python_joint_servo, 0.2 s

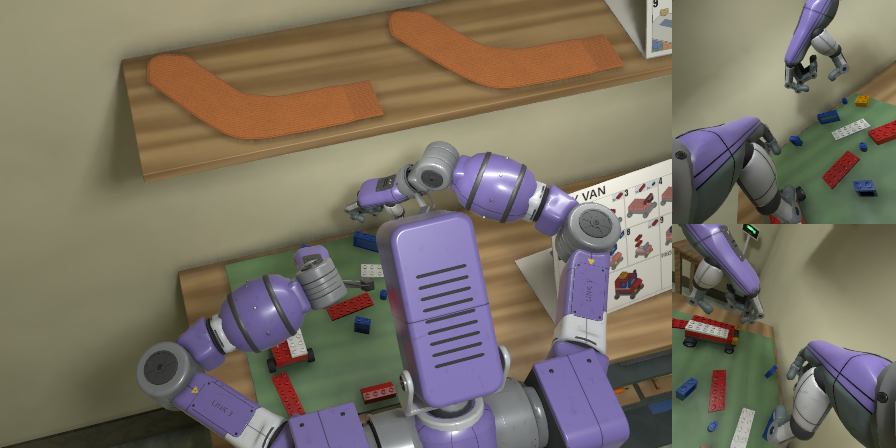R joints 127 36 -87 88 99 -59 -10, 588 -47 968, 1 0 -100, 50 87 0, 25, tips 17 19 107, 17 75 107, 6 43 74, -10 40 66. L joints 110 45 -69 130 52 -94 72, 491 97 954, 6 -1 -100, -100 8 -6, 30, tips 16 -15 109, 16 -78 109, 6 -43 74, -10 -40 66. Torso joints 345. Base. Camera -371 313 2361, 57 -16 -81, -28 -96 0
right.servo_j([2.219, 0.628, -1.525, 1.531, 1.733, -1.028, -0.169])
right.gripper.move(0.025)
right.move_thumb(0.017, 0.019, 0.107)
right.move_index(0.017, 0.075, 0.107)
right.move_middle(0.006, 0.043, 0.074)
right.move_ring(-0.010, 0.040, 0.066)
left.servo_j([1.922, 0.787, -1.208, 2.270, 0.903, -1.646, 1.260])
left.gripper.move(0.030)
left.move_thumb(0.016, -0.015, 0.109)
left.move_index(0.016, -0.078, 0.109)
left.move_middle(0.006, -0.043, 0.074)
left.move_ring(-0.010, -0.040, 0.066)
torso.move(0.345)
base.move(0.000, 0.000, 0.000)

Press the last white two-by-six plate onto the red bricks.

right.servo_j([2.252, 0.693, -1.486, 1.512, 1.801, -1.111, -0.245])
right.move_ring(-0.010, 0.040, 0.065)
left.servo_j([1.946, 0.630, -1.250, 2.125, 0.875, -1.621, 1.230])
left.gripper.move(0.022)
left.move_thumb(0.016, -0.021, 0.106)
left.move_index(0.016, -0.075, 0.107)
left.move_ring(-0.010, -0.040, 0.065)
torso.move(0.348)
